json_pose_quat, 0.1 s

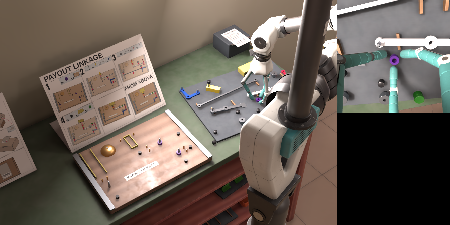R 363 -517 22, 0 0 -100, -87 -49 0, 28, tips 0 -21 199, 17 10 200, -18 10 200. Base. Camera -371 800 1395, 49 -53 -70, -76 -65 -4
{"arm": {"position": [0.363, -0.517, 0.022], "rotation": [0.001, -0.864, 0.503, 0.001], "gripper": 0.028, "thumb": [0.000, -0.021, 0.199], "index": [0.017, 0.010, 0.200], "middle": [-0.018, 0.010, 0.200]}, "base": [0.000, 0.000, 0.000]}

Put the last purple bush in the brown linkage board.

{"arm": {"gripper": 0.023, "thumb": [0.000, -0.018, 0.199], "index": [0.014, 0.009, 0.200], "middle": [-0.015, 0.008, 0.200]}}
